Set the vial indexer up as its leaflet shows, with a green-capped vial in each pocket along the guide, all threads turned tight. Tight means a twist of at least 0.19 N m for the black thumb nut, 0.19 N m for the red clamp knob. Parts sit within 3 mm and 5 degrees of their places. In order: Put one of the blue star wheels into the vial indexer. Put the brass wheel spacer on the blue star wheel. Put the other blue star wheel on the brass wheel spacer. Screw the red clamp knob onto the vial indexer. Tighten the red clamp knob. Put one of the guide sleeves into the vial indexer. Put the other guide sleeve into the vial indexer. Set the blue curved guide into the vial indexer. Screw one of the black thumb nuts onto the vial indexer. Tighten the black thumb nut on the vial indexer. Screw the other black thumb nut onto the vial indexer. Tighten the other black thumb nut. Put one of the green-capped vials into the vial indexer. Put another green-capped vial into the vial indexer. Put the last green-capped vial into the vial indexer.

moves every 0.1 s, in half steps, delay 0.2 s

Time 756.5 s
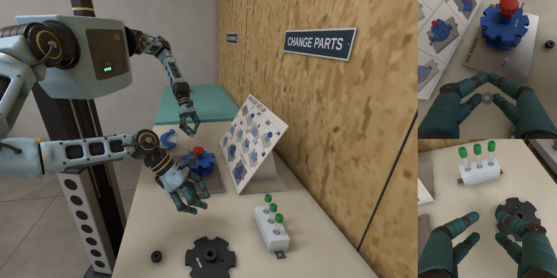C527 R492607365564576489483500401023t519480631i519520631m481520631r481480631e395547328 L478606481524580445409499459000t519507630i519494630m481485631r481515631e432517568

L492510403
L494516442
hold
R498498501
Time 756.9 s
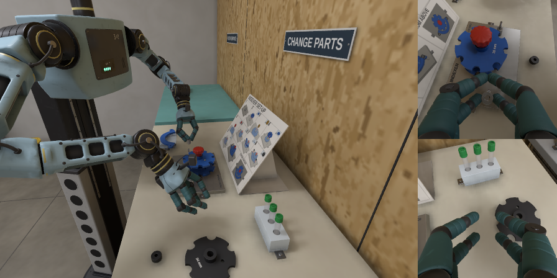C527 R492607364564576489483500401023t519480631i519520631m481520631r481480631e395547329 L476605461516580442405498470000t519507630i519494630m481485631r481515631e430542559

hold
hold
hold
hold
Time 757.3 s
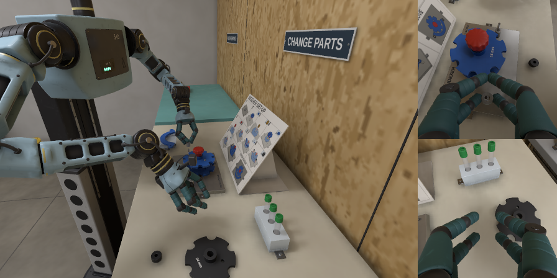C527 R492607364564576489483500401023t519480631i519520631m481520631r481480631e395547329 L476606459516580442405498470000t519507630i519494630m481485631r481515631e430546556

hold
L499500503
hold
hold
L499500503
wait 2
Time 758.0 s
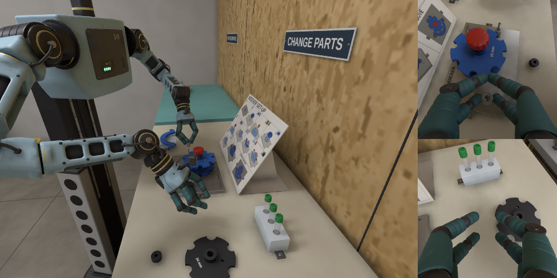C527 R492607365564576489483500401023t519480631i519520631m481520631r481480631e395547329 L476606459516580442405498470000t519507630i519494630m481485631r481515631e430546556

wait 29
L498502501499500498500
L499508503498500496500
L497514504
L496520502
L498522501
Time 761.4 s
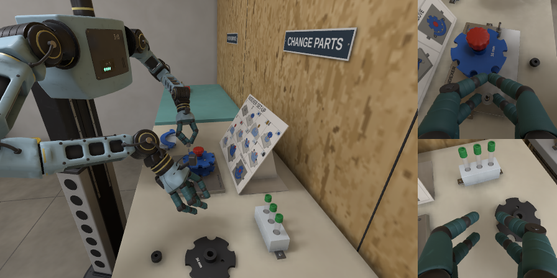C527 R492607364564576489483500401023t519480631i519520631m481520631r481480631e395547329 L476607460517579441404499470000t519507630i519494630m481485631r481515631e430546557

L497522499
L498526501
L498534501
L498540501
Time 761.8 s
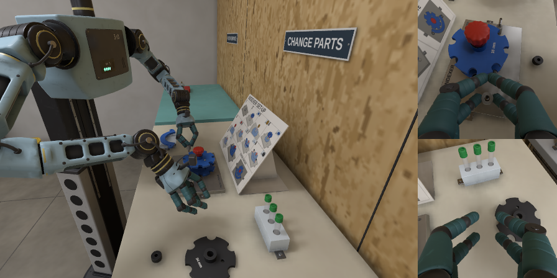C527 R492607364564576489483500401023t519480631i519520631m481520631r481480631e395547329 L476611460517579441404499470000t519507630i519494630m481485631r481515631e429547556

L498544501
L498544501
L498542501
L498534501
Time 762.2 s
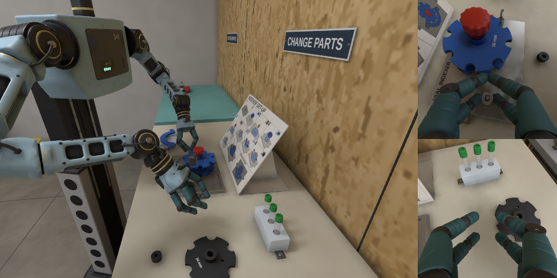C527 R492607364564576489483500401023t519480631i519520631m481520631r481480631e395547329 L476616459517579441404499470000t519507630i519494630m481485631r481515631e429549555

L498524501
hold
hold
hold
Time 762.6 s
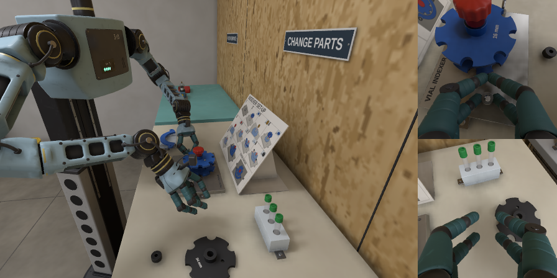C527 R492607364564576489483500401023t519480631i519520631m481520631r481480631e395547329 L476621460517579441404499470000t519507630i519494630m481485631r481515631e428551553

L498500501
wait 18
Li500502499m500504499
Lt500503500i500497500m500502499r500499499
Lt500509501i500490501m500497500r500503500
Lt500512501i500487501m500495501r500505501
Lt500510501
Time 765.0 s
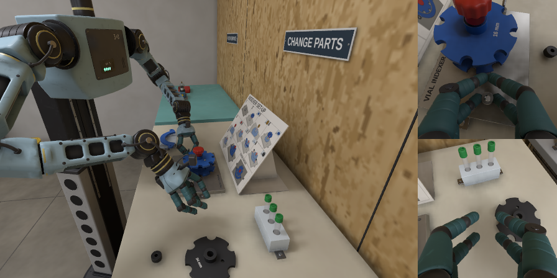C527 R492607364564576489483500401023t519480631i519520631m481520631r481480631e395547329 L476622460518579441405499470003t519510630i519491630m481484631r481516631e428552553

Lr500503500
hold
hold
hold
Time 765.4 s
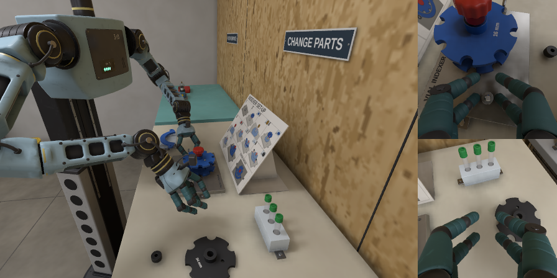C527 R492607365564576489483500401023t519480631i519520631m481520631r481480631e395547329 L476622460518579441405499470023t519520631i519481631m481480631r481520631e428552553

hold
R494488519500492500500t500495500i500504500m500504500r500496500 L496474509
R489476540500482500500 L493446517t500505500i500495500m500495500r500504500
R484460565500466500500r500496500 L492404524500502500500
R481450580500452500500 L492374529
R481450580499454498500 L498350526497504499500
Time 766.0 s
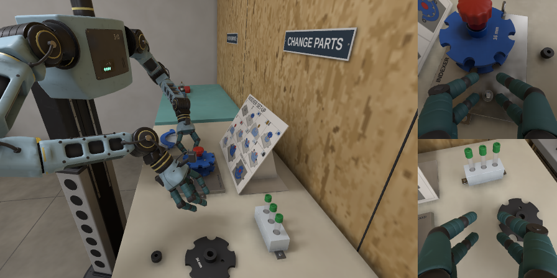C527 R491605368564576492488500401030t519476632i519523631m481523631r481477631e395546328 L476618461518579441405499470027t519522631i519479631m481478632r481522631e428550554

R483458567501462497500 L506348524497506499500
R489472544 L518394531495508498500
L529458539
L530538536495506498500
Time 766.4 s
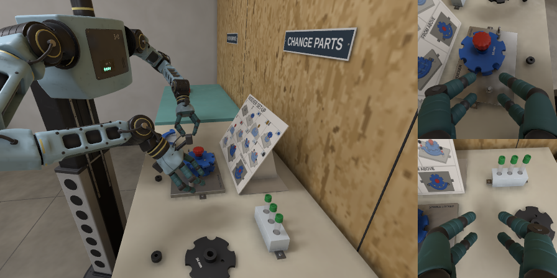C527 R489598380565576507511500401032t519475632i519524631m481524631r481476631e396543326 L477594466517578440404500472033t519525631i519476631m481475632r481524631e432532564

L522592529497506499500
L511610517497504499500
L503598510
L498564505
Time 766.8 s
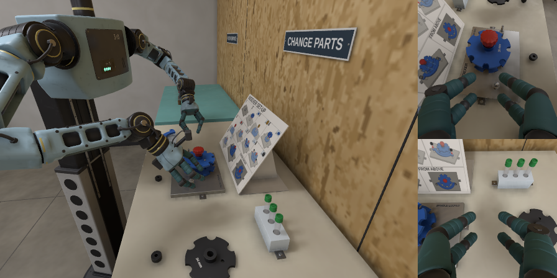C527 R488597381565576508513500401032t519475632i519524631m481524631r481476631e396543326 L481603470515577438403499476033t519525631i519475631m481475632r481524631e432533563

hold
hold
hold
hold
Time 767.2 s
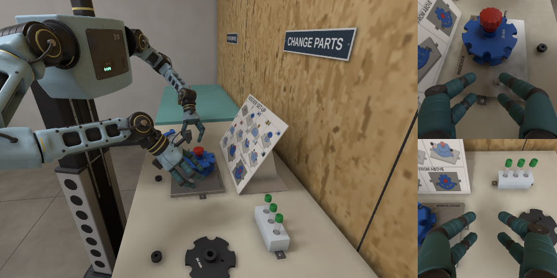C527 R488597381565576509513500401032t519475632i519524631m481524631r481476631e396543326 L481611471515576437403499476033t519525631i519475631m481475632r481524631e431537562

hold
hold
hold
R496498502
hold
hold
R498500501
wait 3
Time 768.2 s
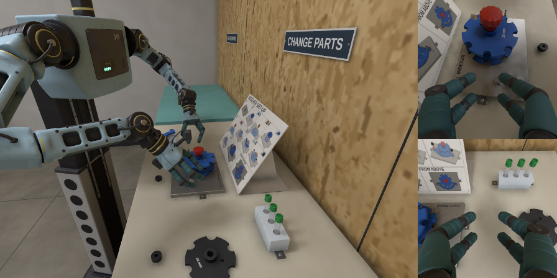C527 R488597381565576509513500401032t519475632i519524631m481524631r481476631e396543326 L481611471515577438403500476033t519525631i519475631m481475632r481524631e431537562

B497503504
B490510514
L496500502 B479521529
B469531544
B461538555
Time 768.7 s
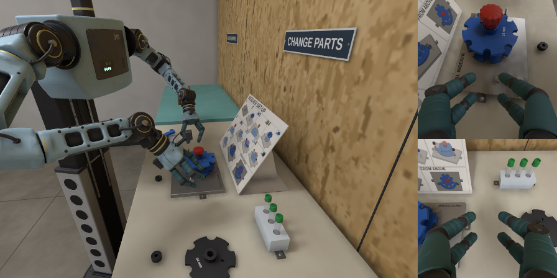C527 R489598384564576510514501401032t519475632i519524631m481524631r481476631e397543328 L480611473516577438403499474033t519525631i519475631m481475632r481524631e428537564

B457541560
B457541559
B461538554
R503502492 B468531545
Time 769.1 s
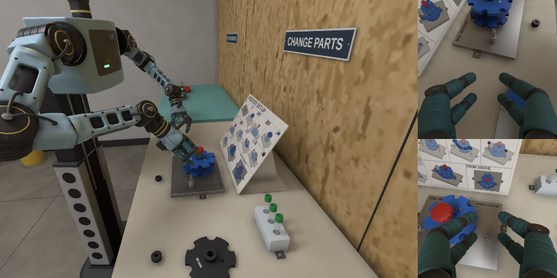C527 R483597417563576519529500404032t519475632i519524631m481524631r481476631e401543347 L461611504525576441408499461033t519525631i519475631m481475632r481524631e398537585

B477522532
B489511516
hold
hold
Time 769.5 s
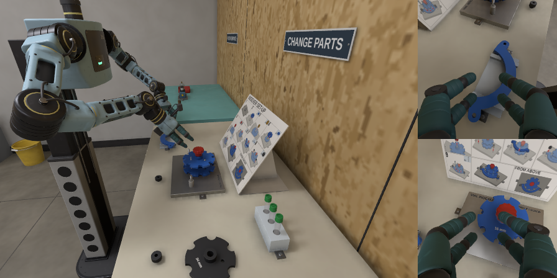C527 R474597445560576527541500409032t519475632i519524631m481524631r481476631e403543365 L441611529533576444414500449033t519525631i519475631m481475632r481524631e368538600

hold
hold
hold
hold
